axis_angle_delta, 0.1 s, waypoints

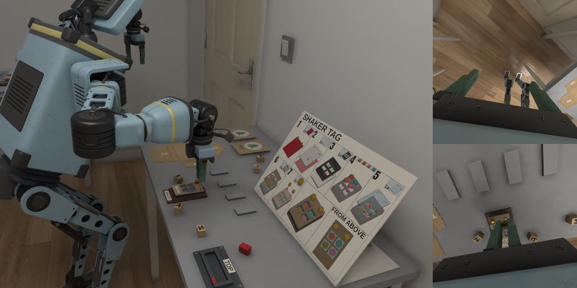R 194 -557 68, 1 -1 -100, -41 -91 0, 12. L 467 243 257, 0 0 -100, 0 -100 0, 110. Base. Camera -419 -1244 622, 63 64 -43, 72 -69 4

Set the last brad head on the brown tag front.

right position: -0.2 0.0 -0.5; rotation: 0.95 -0.30 0.04 0.7; gripper: 0.0
left position: 0.0 0.0 -0.1; rotation: 0.39 0.92 0.00 0.1
base: 0.0 0.0 0.0
